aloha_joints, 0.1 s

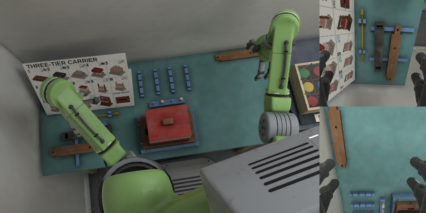R joints 11 -11 65 61 67 -156 -125, 489 -277 224, -1 1 -100, -100 -2 1, 115, tips 18 -65 147, 18 65 146, -18 65 146, -18 -66 146. L joints 34 -27 74 70 70 -160 37, 382 401 231, 0 0 -100, -100 -1 0, 126, tips 18 74 147, 18 -74 147, -18 -74 147, -18 74 147. Torso joints 827. Base. Camera 94 152 1235, 26 -3 -96, -15 -99 -1
[0.594, -0.465, 1.295, 1.214, 1.224, -2.784, 0.641, 1.00, 0.018, 0.074, 0.147, 0.018, -0.074, 0.147, -0.018, -0.074, 0.147, -0.018, 0.074, 0.147, 0.197, -0.185, 1.126, 1.070, 1.172, -2.721, -2.188, 0.91, 0.018, -0.065, 0.147, 0.018, 0.065, 0.146, -0.018, 0.065, 0.146, -0.018, -0.066, 0.146, 0.827, 0.000, 0.000, 0.000]

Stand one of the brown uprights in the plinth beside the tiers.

[0.594, -0.465, 1.295, 1.214, 1.223, -2.785, 0.642, 1.00, 0.018, 0.074, 0.147, 0.018, -0.074, 0.147, -0.018, -0.074, 0.147, -0.018, 0.074, 0.147, 0.297, -0.020, 0.971, 1.045, 1.118, -2.659, -2.333, 0.91, 0.018, -0.066, 0.147, 0.018, 0.066, 0.146, -0.018, 0.065, 0.146, -0.018, -0.066, 0.146, 0.827, 0.000, 0.000, 0.000]
